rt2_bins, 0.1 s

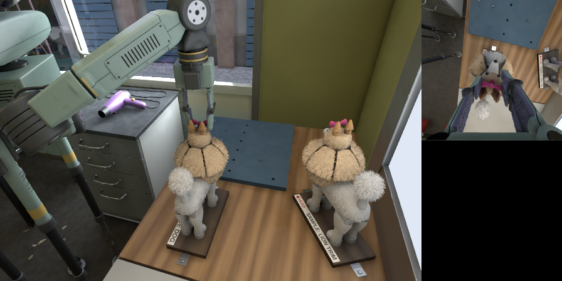R 654 -177 296, 0 -2 -100, 99 -16 1, 38. Base. Camera 664 -747 631, 2 82 -57, 100 -7 -7

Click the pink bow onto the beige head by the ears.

0 128 128 126 128 128 128 194 128 128 128
